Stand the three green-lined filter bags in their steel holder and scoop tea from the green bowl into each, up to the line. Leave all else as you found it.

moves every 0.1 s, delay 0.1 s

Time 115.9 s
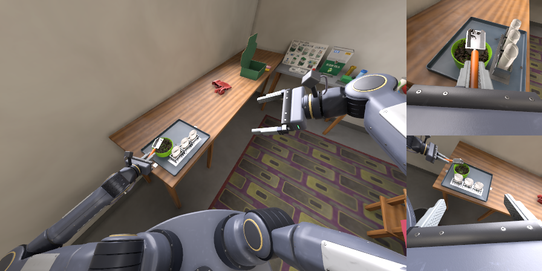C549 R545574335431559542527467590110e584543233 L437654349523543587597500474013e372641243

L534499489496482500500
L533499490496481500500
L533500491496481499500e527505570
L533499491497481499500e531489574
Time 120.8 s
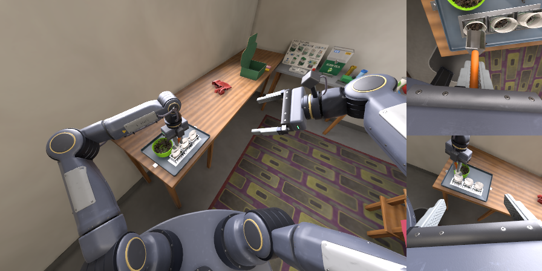C549 R545574335431559542527467591110e584543233 L473634351503600497574500568013e411583310

L502500499
L504501496503500502500
L507501493505500505500
L511501490507500507500
L513501488508500508500
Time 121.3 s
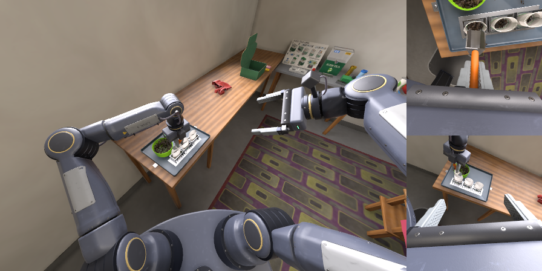C549 R545574335431559542527467590110e584543233 L474634349499600502574500568013e412582309

L511501489508500507500
L508502492505500505500
hold
hold
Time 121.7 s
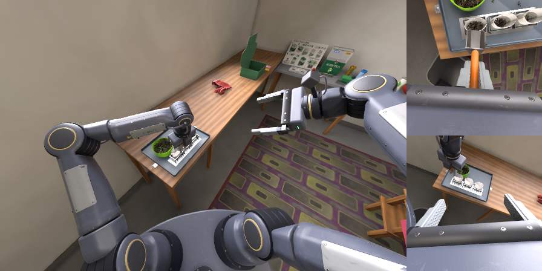C549 R545574335431559542527467590110e584543233 L478634345490599511574500568013e416577309

L502500500
L502500500501500500500
hold
hold
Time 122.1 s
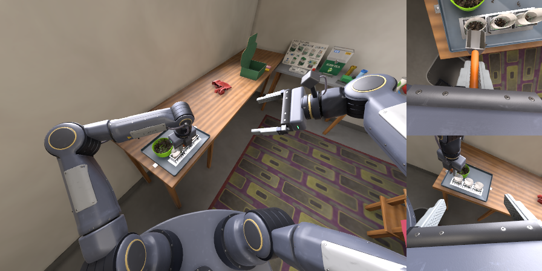C549 R545574335431559542527467591110e584543233 L478634345490599512574500568013e416577309

L496500499499504500500
L491500499499509500500e474506487
L484500498498514500500
L480500498498517500500
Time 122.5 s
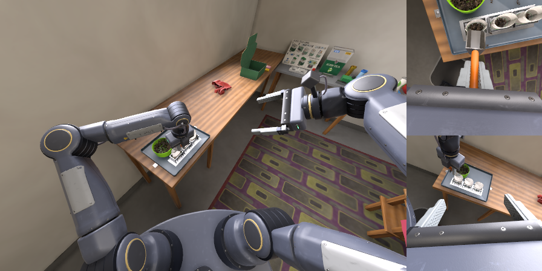C549 R545574335431559542527467591110e584543233 L475634345491599512580500561013e414577308

L478499499498518499500
L477500500498518499500
L476500501497519500500
L476499501498519500500e468513478
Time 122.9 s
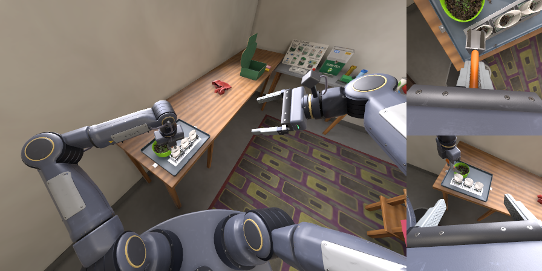C549 R545574335431559542527467591110e584543233 L464634344495599511593501537013e405580303

L477499502498519500500e469513478
L476500502498519500500e471512477
L476500503497518500500
L477501504497518500500
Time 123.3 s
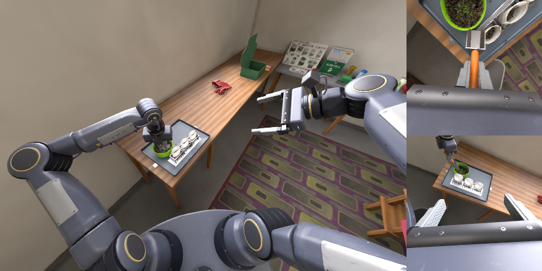C549 R545574335431559542527467590110e584543233 L455633345498600509599501513013e396584298

L476501505497519500500
L476503506497519500500
L477506508496519500500
L478510509495518501500e489505488
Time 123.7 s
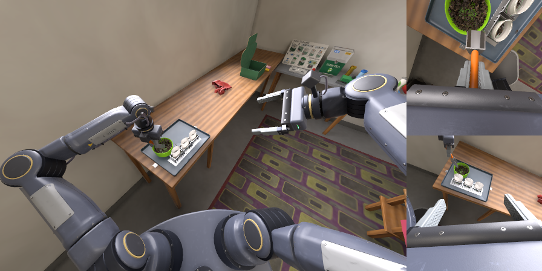C549 R545574335431559542527467590110e584543233 L443634348500600503598500482013e391587294

L478515511493517502500e492504492
L481518511493516503500e496505498
L487521512493513503500e500503502
L494522512494508503500
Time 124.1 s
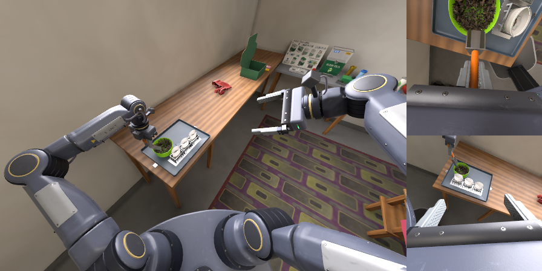C549 R545574335431559542527467590110e584543233 L434641352497600493591500459013e392589295

L501522511495504503500
L504523510497501502500
L505521508502500499500
L504518504507500497500
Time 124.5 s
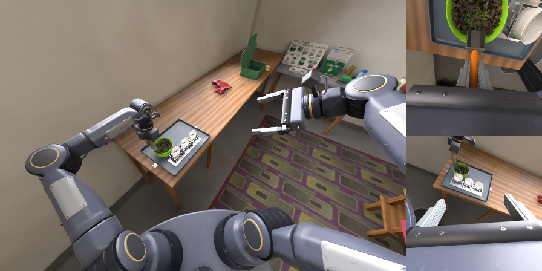C549 R545574335431559542527467590110e584543233 L433650357494599487589500454013e396592301

L502515500512500494500
L501513498515500492500
L500512498517500491500
L500511499517500491500
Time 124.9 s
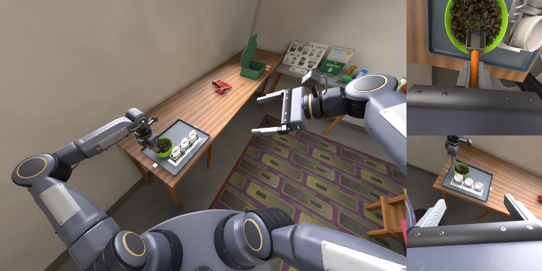C549 R545574335431559542527467591110e584543233 L434656357503600506589500454013e389595295

L501512499517500491500e470521459
L502513499517500491500e472525458
L502513500517500492500e475526458
L502512501516500492500
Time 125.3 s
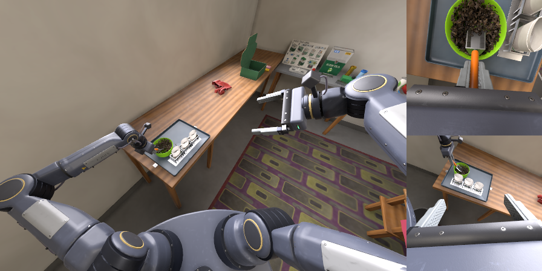C549 R545574335431559542527467591110e584543233 L433662357516594531589500454013e379602282

L505510505513500493500
L506508508511500494500
L506507508511500494500
L504505504512500494500
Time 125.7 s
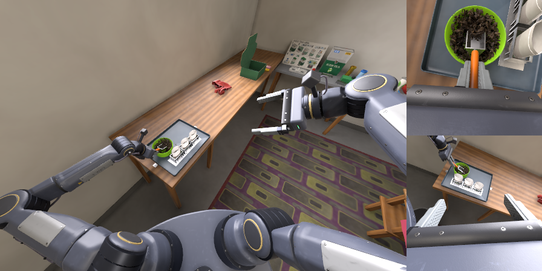C549 R545574335431559542527467591110e584543233 L435665360525584548589500454013e374611274

L502503499514500493500
L500503496516500492500e489537452
L498502493517500492500e493539449
L498499491516500492500e497536449
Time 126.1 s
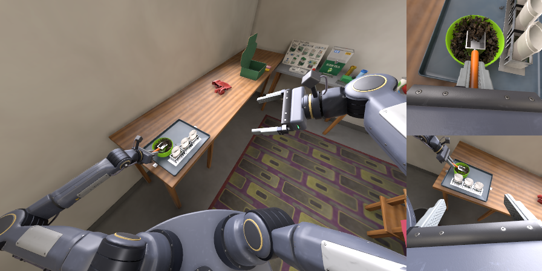C549 R545574335431559542527467591110e584543233 L434666360534568565589500454013e371622263

L499497490515500492500
L500495490514501492500
L500485488511501494500
L499475487508500496500e499490466
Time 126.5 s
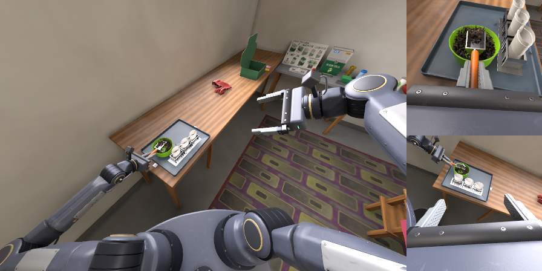C549 R545574335431559542527467591110e584543233 L432664355541548578589500453013e371636246

L500475488505500498500e499485473
L502481491503501499500e499485479
L503489495e499488484
hold
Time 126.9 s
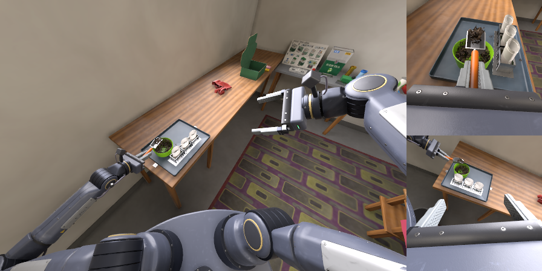C549 R545574335431559542527467590110e584543233 L430654351542541581588501453013e371633237

hold
hold
hold
hold
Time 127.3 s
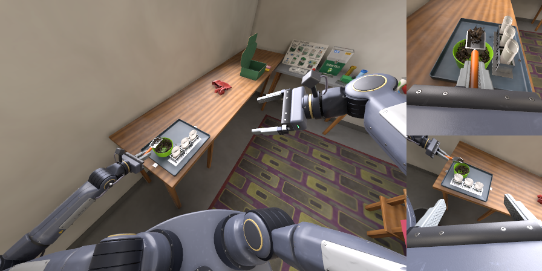C549 R545574335431559542527467590110e584543233 L430654351542541581588501453013e370632237

L513501500499496500500
L522501500498491500500
L533501501497487500500
L539500503497484500500
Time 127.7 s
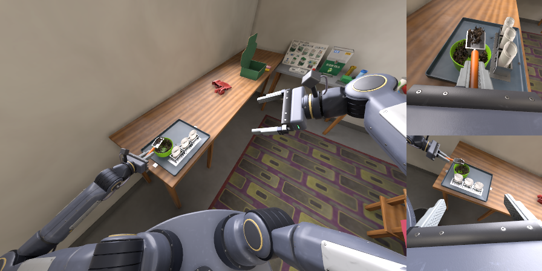C549 R545574335431559542527467590110e584543233 L435654351535543583592500461013e372638240

L543499505497481500500e524546553
L543499506497481500500e528532564
L542499507497481500500e527508571
L541500507496481500500e529486575
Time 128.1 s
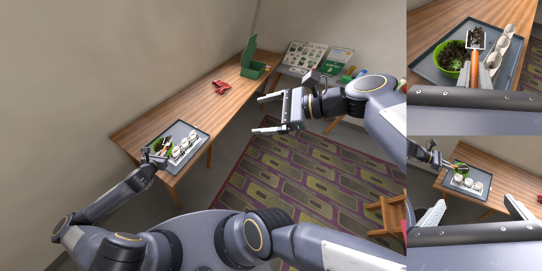C549 R545574335431559542527467590110e584543233 L452653353513546588599498487013e383657268

L543499508496481500500e535471577
L542499510497481500500e542462570
L542498511497481500500e548458561
L542499511497481500500e551460549
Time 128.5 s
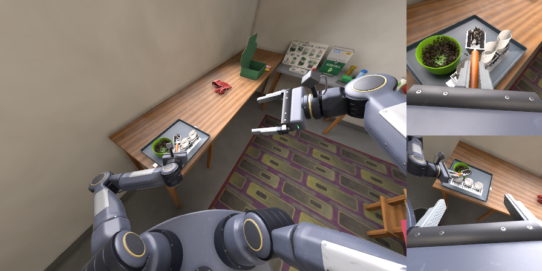C549 R545574335431559542527467590110e584543233 L470652357488550586599497515013e402646305

L543499512497482500500e551452539
L543499513497482500500e551437531
L541498515497482499500e549439521
L541497516497481499500e551453511
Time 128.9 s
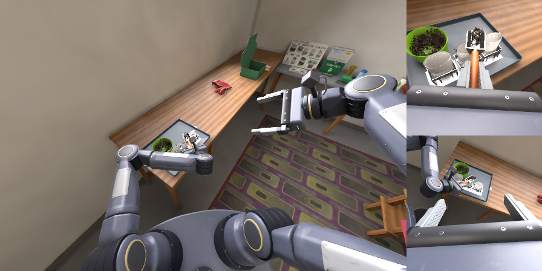C549 R545574335431559542527467590110e584543233 L485652362468553578592499538013e430624325

Re500500497 L540498517497481499500e550469505
L537498517496483498500e541480500
L527497514493488495500e524484499
L516497510490493491500e499483498
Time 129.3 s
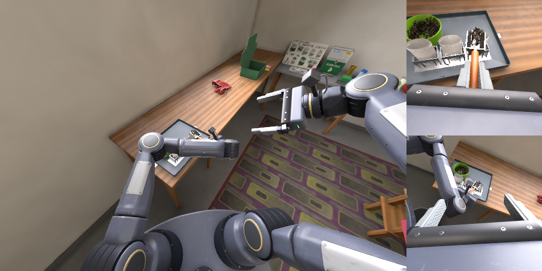C549 R544573335431559542527467590110e584543233 L502650370448559562577500564013e457609328

L506493507488497489500e481476498
L501492505486499488500e473476498
L498489504486500487500e468475497
L496488505486500487500e467473495
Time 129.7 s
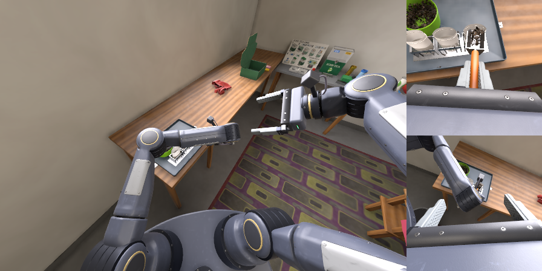C549 R544574335431559542527467590110e584544233 L504647372457577547574500568013e459602327

L495487506486500487500e467473493
L496487507487500487500e470482495
L495487508487500487500
L494488508487500487500
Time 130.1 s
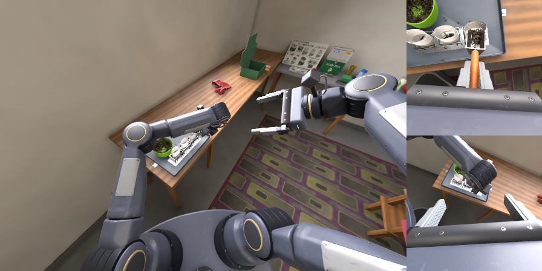C549 R544574335431559542527467590110e584543233 L502642375473592529574500568013e452592325

L493488509486500487500
L493490509486500488500
L493491510487500488500
L492491511487500487500
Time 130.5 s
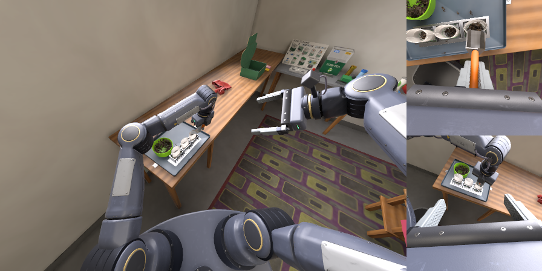C549 R544574335431559542527467590110e584543233 L498637378492599509574500568013e448593325

L492492511487500488500
L492494512487500488500
L495496509490500491500
L496497507494500494500
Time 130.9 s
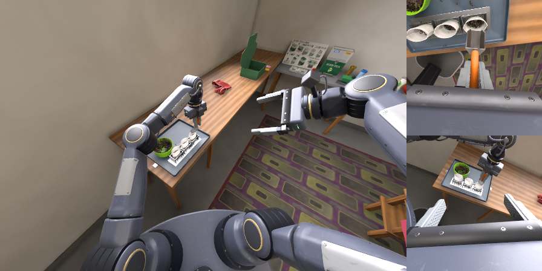C549 R544574335431559542527467590110e584543233 L495634382508599492574499568013e451595326

L499499504497500497500
L501500502499500499500
L502501501502500502500
L503501499504500504500
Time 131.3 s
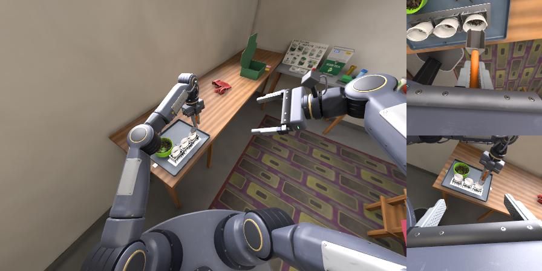C549 R544574335431559542527467590110e584543233 L493633384515598486574499568013e454596326

L504501498506500506500
L504502497507500507500
L504502498506500505500
L503501499504500503500
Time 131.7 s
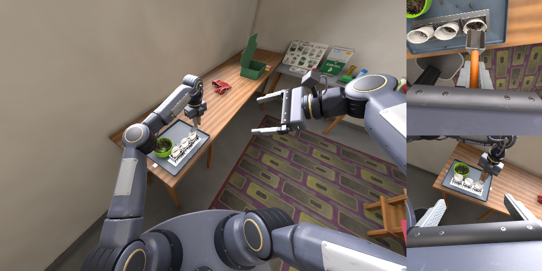C549 R544574335431559542527467591110e584543233 L494634383506600495574499567013e451595326

L502501499502500502500
hold
L502500501
L502500501
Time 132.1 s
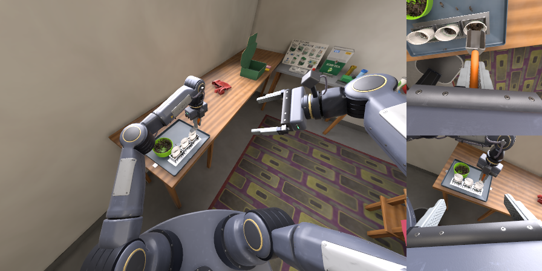C549 R544574335431559542527467591110e584543233 L494634382503600498574499567013e449594326

hold
hold
L505500497502500502500
L508500494505500505500
L511501490507500507500
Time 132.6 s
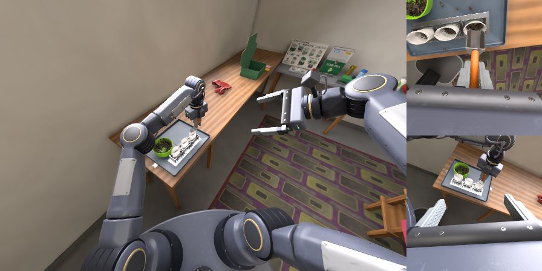C549 R544574335431559542527467591110e584543233 L495634382503600498574499568013e449594325

L512501488508500508500
L511501490507500507500
L509501493505500505500
L505501497503500502500
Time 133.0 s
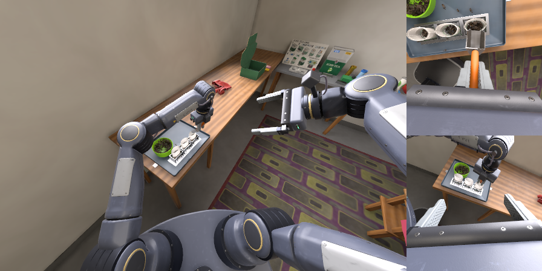C549 R544574335431559542527467591110e584543233 L499634378492599509574500567013e449591325

L502501500
hold
hold
hold
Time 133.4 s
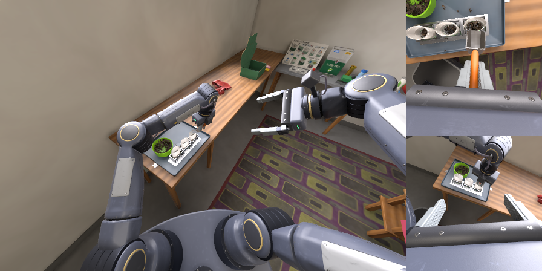C549 R544574335431559542527467591110e584543233 L500634377490599512574499567013e449591325

hold
L502500500500500501500
L502500501
hold
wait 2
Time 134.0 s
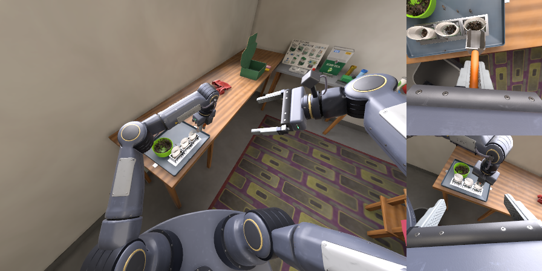C549 R544574335431559542527467591110e584543233 L500634377489599512574500568013e449591325

L493500496499504500500
L484500491499509500500
L474499487499514499500e448501493
L469499483498518499500e442501489
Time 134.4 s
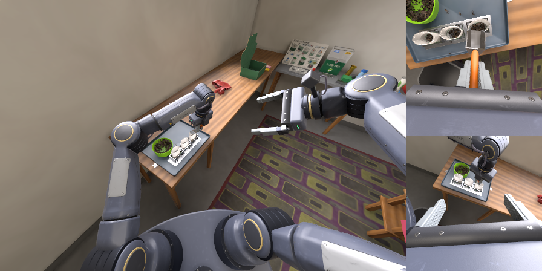C549 R544574335431559542527467591110e584543233 L495634374491599512580500560013e444591324

L466499483497519499500e442492482
L464499483497519500500e444489478
L464499484497519500500
L464499484497519500500
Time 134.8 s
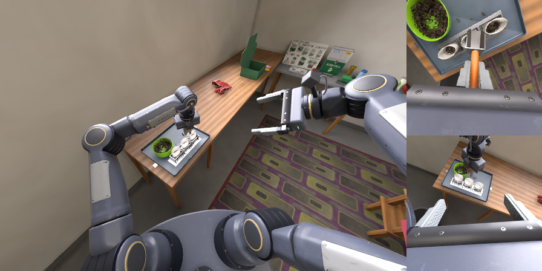C549 R545574335431559542527467591110e584543233 L480634367495599511593501536013e426588319

L464500485497519500500
L464499486497519499500
L464499487497519499500e456508473
L464500488498519500500
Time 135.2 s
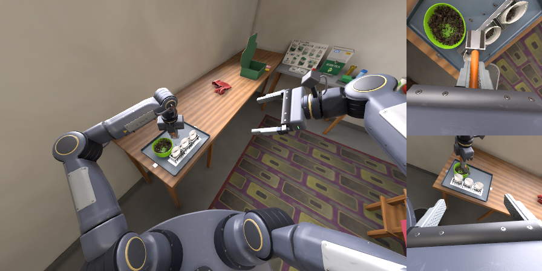C549 R545574335431559542527467591110e584543233 L464633361499600508600500508013e410588311

L464502488498520500500
L463503488498520500500e463497465
L461510487498519500500e463500463
L460518487499519500500
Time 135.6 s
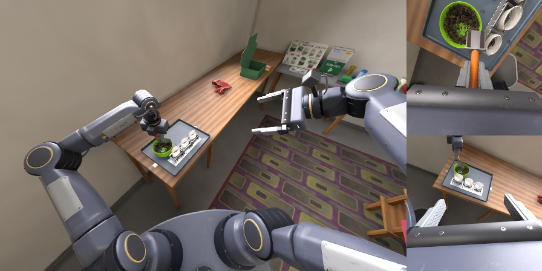C549 R545573335431559542527467591110e584543233 L449634356501600505598500482013e398589302

L460525487499518500500
L466527489500516500500
L481526498500510500500
L496525507501504500500
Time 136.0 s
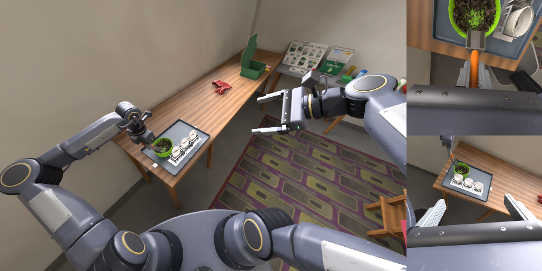C549 R545574335431559542527467591110e584543233 L432644351502600504590500456013e386593291

L506523512502501500500
L508522513503500499500e493520497
L507521511506500497500
L504519507510500495500
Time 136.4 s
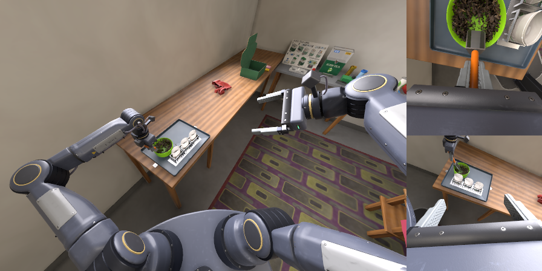C549 R545574335431559542527467591110e584543233 L433654356504600507589500454013e386599292

L502516502514500493500
L502514500517500491500
L502514499517500491500
L502513500517500491500e478534457
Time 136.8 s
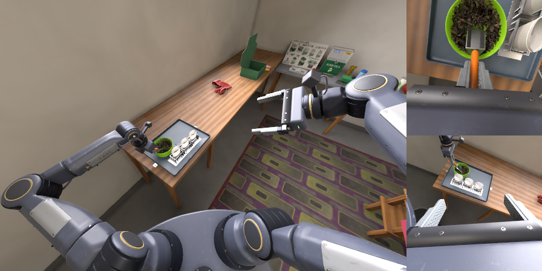C549 R545573335431559542527467591110e584543233 L433660357513596525589500454013e379607284

L504511504515500492500
L506509508513500494500
L506508509511500494500
L505506506512500494500
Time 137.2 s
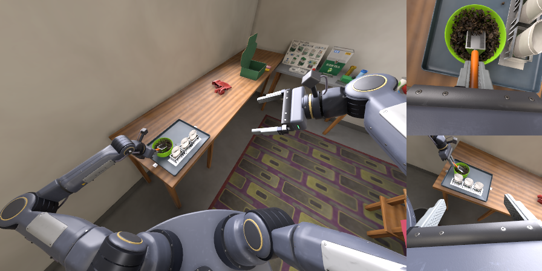C549 R545574335431559542527467590110e584543233 L434665359523586545589500454013e374618274

L502504500514500493500
L500503496516500492500
L499502493517500491500e496539447
L499499492517500491500e500540446
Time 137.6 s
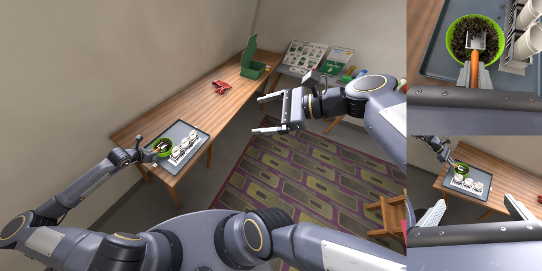C549 R545574335431559542527467591110e584543233 L435666360532572561589500454013e372629264

L498497490516500492500e504536447
L498494490515500493500e506528450
L498484488512500494500e504512457
L497476487508501496500e500496464
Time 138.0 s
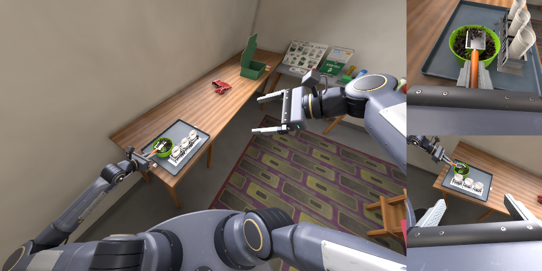C549 R545574335431559542527467591110e584543233 L432664356540549578589500454013e374644246

L498475489505501498500e498488473
L500479491503500499500e498489478
L502489495501500499500
L504497498
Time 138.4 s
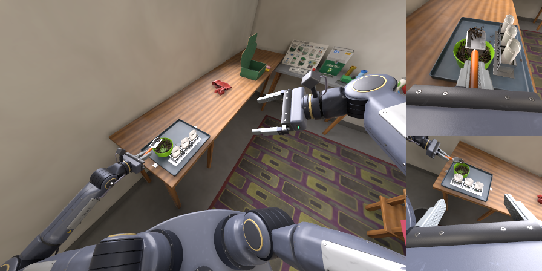C549 R545574335431559542527467590110e584543233 L430654351541542581589501454013e373642237

hold
hold
hold
hold
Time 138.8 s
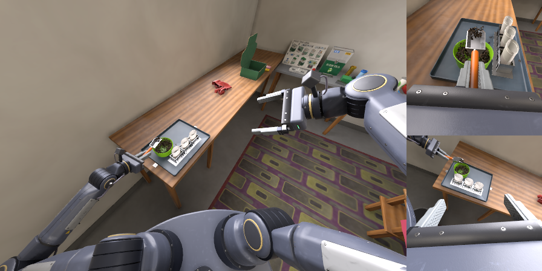C549 R545574335431559542527467590110e584543233 L430653351542542581589501454013e373642237

hold
L503502500
hold
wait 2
L512501498499496500500
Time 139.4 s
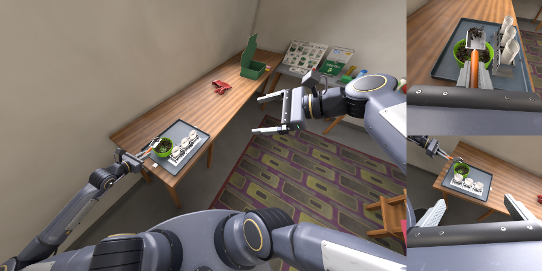C549 R545574335431559542527467590110e584543233 L430654351542542581589501454013e373642237

L520501496498492500500
L529500495498488500500e512530510
L535500495497484500500e517540524
L537499496497481500500e521539539
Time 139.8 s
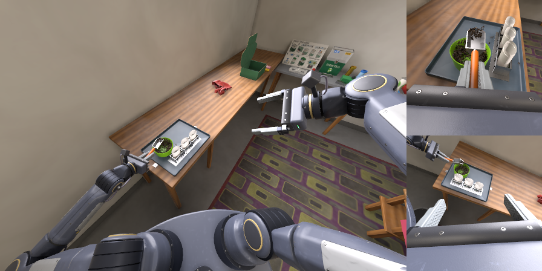C549 R545574335431559542527467590110e584543233 L436654350533543584593499464013e376650242

L536499497497481500500e518521550
L536500498496481500500e515500561
L537499499496481500500e518485572
L537499501497481500500e526477576
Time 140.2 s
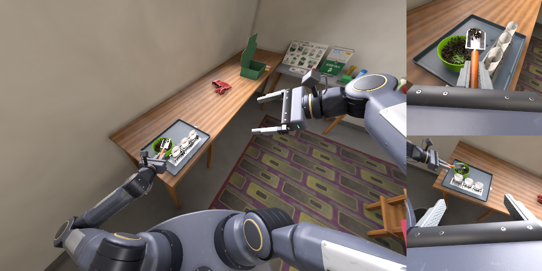C549 R545574335431559542527467590110e584543233 L449653348513546588599498487013e385660270

L535499502497482501500e535476570
L530498501497484500500e535483551
L525499501498487500500e524475536
L523501501498490500500e511439534
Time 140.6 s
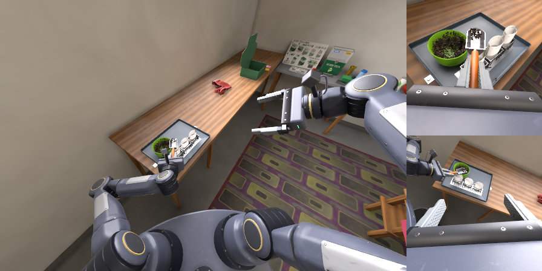C549 R545574335431559542527467590110e584543233 L465652348487551585599497516013e404650304

L524500502497489500500e514404536
Re500500497 L528499504497485500500e535397533
L532498505497482499500e550417522
L534498506497481499500e551443512
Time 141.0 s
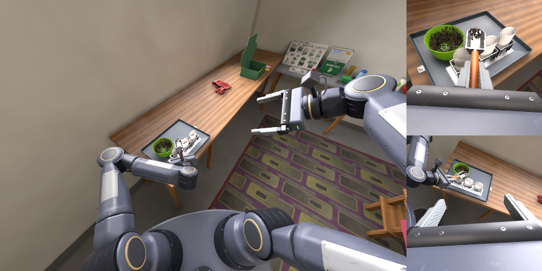C549 R545574335431559542527467590110e584543233 L475652350472553580594499534013e420617322

L534498507496481499500e546463506
L534499508496482499500e541475502
L530499508495484497500e529481499
L520497507492490494500e504481496
